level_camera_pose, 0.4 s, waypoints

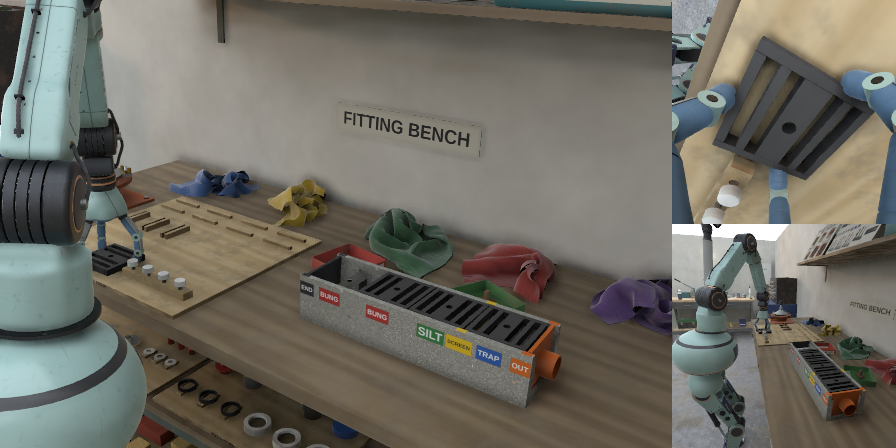R -459 590 1264, 0 100 0, 57 0 82, 94, tips 0 -48 147, 53 24 147, -53 24 147. Base. Camera 616, 1 37 93, 100 -2 0
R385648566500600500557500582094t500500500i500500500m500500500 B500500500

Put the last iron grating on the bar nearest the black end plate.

R388639565500600499560501580079t500523495i444482482m556483482
